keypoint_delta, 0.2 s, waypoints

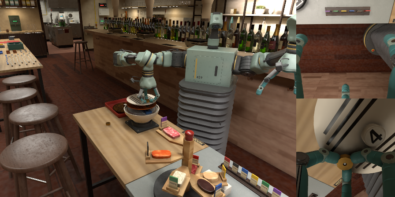R -1 459 1091, 0 100 1, 74 -1 67, 21, tips 0 -20 132, 16 8 132, -14 11 132. L 483 270 705, 0 100 0, -89 0 46, 142, tips 0 82 147, 71 -41 147, -71 -41 147. Base. Camera 1411, 0 37 93, 100 0 0

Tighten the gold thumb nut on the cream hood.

R500500500506500524497501472t500504498i494499497m501492497 L500500500 B500500500
